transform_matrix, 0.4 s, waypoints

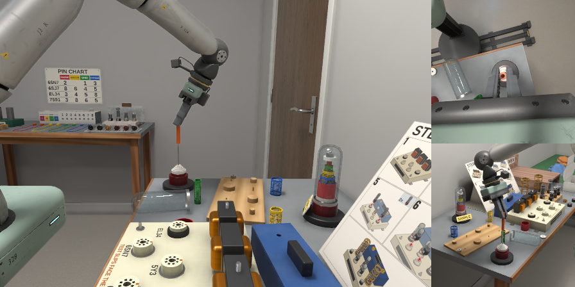R 386 382 1010, -47 8 -88, 17 98 0, 10. Camera 458 -465 1125, 5 98 -21, 100 -4 2
matrix: -0.867 0.174 -0.466 0.386 0.152 0.985 0.085 0.382 0.474 0.003 -0.881 1.010; gripper: 0.010

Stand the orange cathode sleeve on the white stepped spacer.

matrix: -0.868 0.175 -0.465 0.386 0.152 0.985 0.085 0.382 0.473 0.003 -0.881 0.948; gripper: 0.008
